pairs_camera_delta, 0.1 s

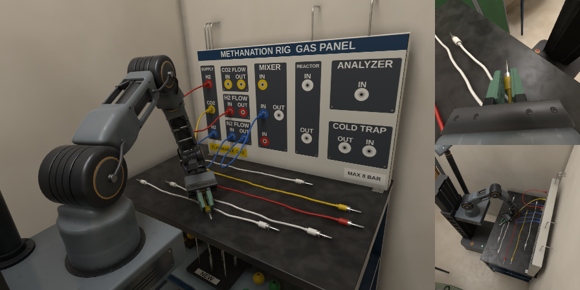R -32 185 834, 28 76 -59, -96 20 -21, 15. Base. Camera 485, -10 -93 -35

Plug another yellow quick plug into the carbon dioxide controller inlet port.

position x=-1 y=+3 z=+0 rotation rx=+0.0 ry=-0.2 rz=+0.8 grip=-15 | base forward=+0 left=+0 turn_left=+0.0
